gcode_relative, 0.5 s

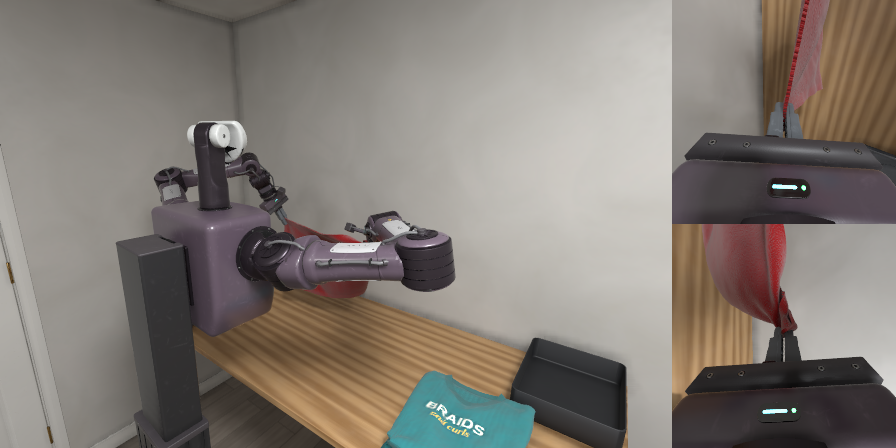R 547 -141 439, 74 53 -41, 44 8 89, 3. L 550 329 439, 46 -15 -88, -89 0 -46, 3. Base. Camera -375 -772 779, 73 64 -24, 66 -75 0

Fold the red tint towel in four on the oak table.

T1 G91 G1 X-0.6 Y0.4 Z-4.2 A0.0 B0.0 C0.0 S0.0
T2 G91 G1 X-0.8 Y1.5 Z1.8 A0.4 B-0.3 C0.2 S0.0
